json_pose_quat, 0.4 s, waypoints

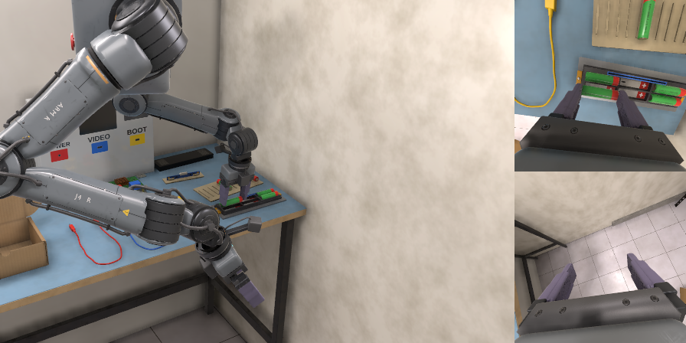R 218 -316 203, 53 11 -84, 16 -99 -3, 94. L 323 295 51, -6 16 -98, 94 35 0, 64. Base. Camera -37 -1276 969, 24 86 -45, 97 -24 6
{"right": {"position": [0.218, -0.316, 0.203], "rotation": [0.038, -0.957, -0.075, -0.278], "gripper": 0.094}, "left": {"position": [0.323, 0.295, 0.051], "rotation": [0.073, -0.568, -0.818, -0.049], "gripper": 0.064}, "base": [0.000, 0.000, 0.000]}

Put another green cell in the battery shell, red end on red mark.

{"left": {"position": [0.324, 0.296, 0.034], "rotation": [0.070, -0.568, -0.818, -0.053], "gripper": 0.054}, "base": [0.000, 0.000, -0.001]}
